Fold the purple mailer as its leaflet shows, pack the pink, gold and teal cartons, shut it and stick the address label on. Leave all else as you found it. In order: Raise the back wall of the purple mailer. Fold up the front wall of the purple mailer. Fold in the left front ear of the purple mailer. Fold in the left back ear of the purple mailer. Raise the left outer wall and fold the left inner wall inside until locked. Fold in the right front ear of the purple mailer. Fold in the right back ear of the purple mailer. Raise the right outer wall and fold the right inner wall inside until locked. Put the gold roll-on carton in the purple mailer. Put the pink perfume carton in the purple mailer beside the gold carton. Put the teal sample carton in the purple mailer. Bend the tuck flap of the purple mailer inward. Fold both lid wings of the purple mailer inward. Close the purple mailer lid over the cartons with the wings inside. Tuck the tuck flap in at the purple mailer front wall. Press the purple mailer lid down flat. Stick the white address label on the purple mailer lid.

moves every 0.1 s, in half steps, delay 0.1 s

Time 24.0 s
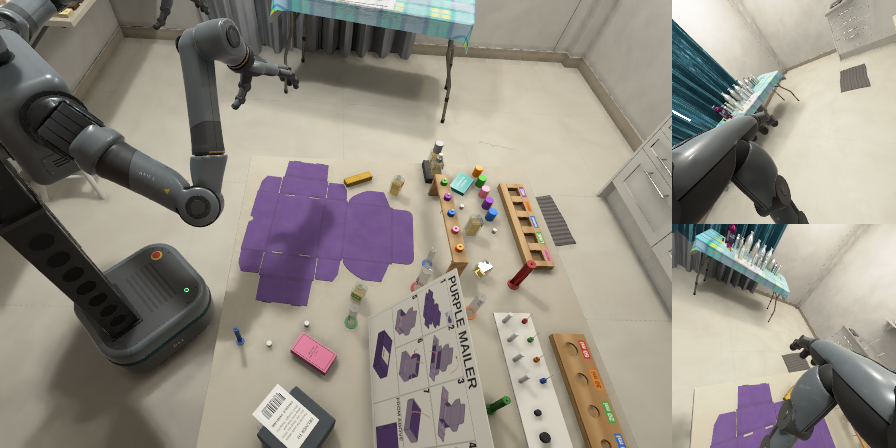C554 R464657461499600500572501570096t517463606i532630607m506631607r480631604e435676389 L395654548500600500428500431096t517537607i532371606m506369608r480369604e293643559

B501501415
R498500499 B501501416
B501502418
B500502419
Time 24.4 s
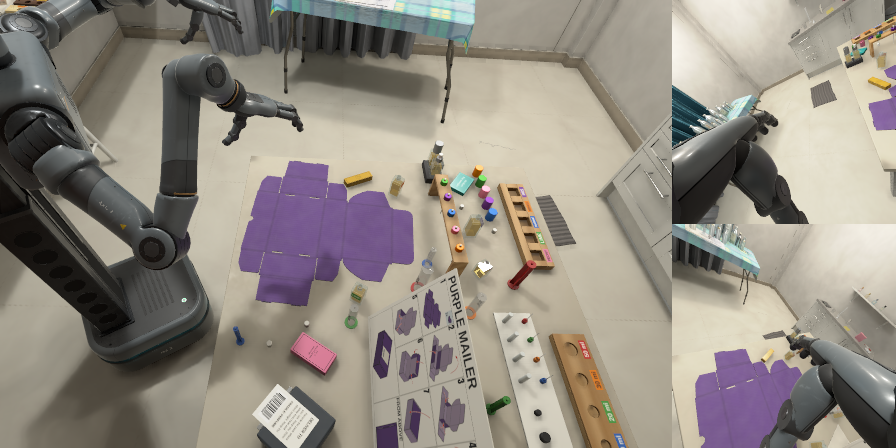C554 R466657428499600500585501552096t517463606i532630607m506631607r480631604e421676362 L418654529500600500415500448096t517537607i532371606m506369608r480369604e326643561

B501502423
B501502427
B501502432
R500498503 L499500502 B501502436
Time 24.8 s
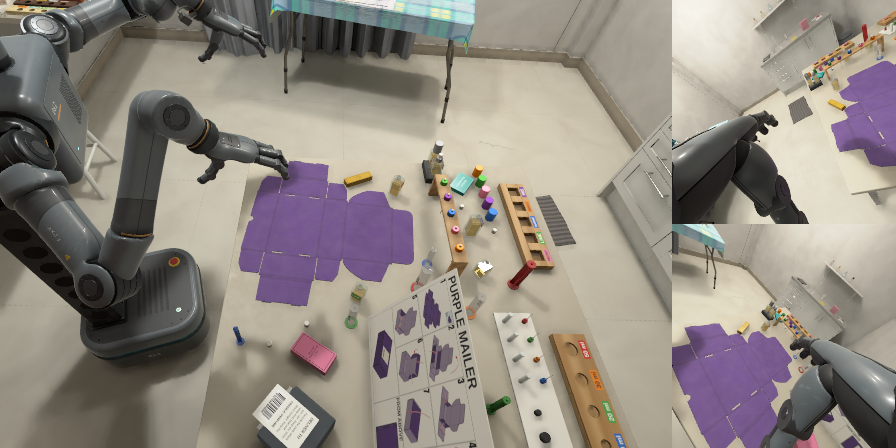C554 R460657390499600500596501528096t517463606i532630607m506631607r480631604e401676340 L440654500500600500404500472096t517537607i532371606m506369608r480369604e355643556

B501502442
B501502447
R499500502 L499500502 B501502454
B502502462
